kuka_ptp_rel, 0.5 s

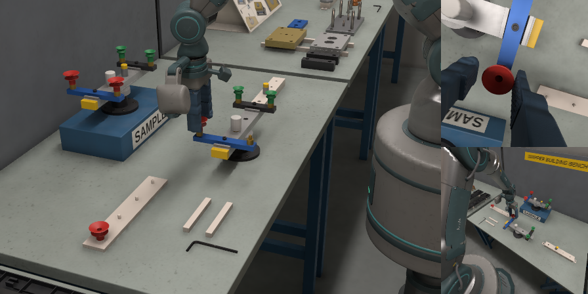R joints -12 36 103 -5 41 17, 567 103 121, 1 -6 -100, 2 100 -6, 48. Torso joints 244. Base. Camera 52 1275 744, 32 -82 -47, -93 -35 -1

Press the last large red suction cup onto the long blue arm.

PTP_REL {A1 -0.06, A2 -0.63, A3 -0.18, A4 0.08, A5 0.80, A6 -0.05}
